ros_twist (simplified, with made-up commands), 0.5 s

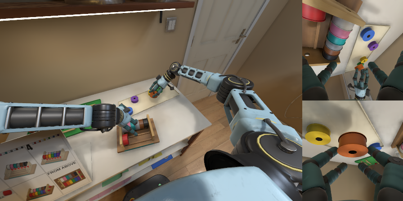R 602 -262 881, 22 62 -76, -85 50 16, 53, tips 18 -34 131, 19 35 131, -19 19 129, -19 -19 129. L 439 -46 923, 45 -31 -84, 88 31 36, 112, tips 19 92 116, 19 -95 112, -19 -42 131, -19 42 131. Base. Camera 126 -35 1362, 62 -28 -74, -41 -91 0

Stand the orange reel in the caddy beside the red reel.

right_twist: {linear: {x: -0.049, y: 0.157, z: 0.104}, angular: {x: 0.59, y: 0.72, z: -0.59}}
right_gripper: {position: 0.038}
right_thumb: {thumb_x: 0.000, thumb_y: -0.007, thumb_z: 0.003}
right_index: {index_x: 0.000, index_y: 0.011, index_z: 0.004}
right_middle: {middle_x: 0.000, middle_y: 0.011, middle_z: 0.003}
right_ring: {ring_x: 0.000, ring_y: -0.009, ring_z: 0.002}
left_twist: {linear: {x: 0.103, y: -0.085, z: 0.036}, angular: {x: -0.61, y: 0.14, z: 0.41}}
left_gripper: {position: 0.112}
left_thumb: {thumb_x: 0.000, thumb_y: 0.000, thumb_z: 0.000}
left_index: {index_x: 0.000, index_y: 0.000, index_z: 0.000}
left_middle: {middle_x: 0.000, middle_y: 0.000, middle_z: 0.000}
left_ring: {ring_x: 0.000, ring_y: 0.000, ring_z: 0.000}
cmd_vel: {linear: {x: 0.000, y: 0.000}, angular: {z: 0.000}}
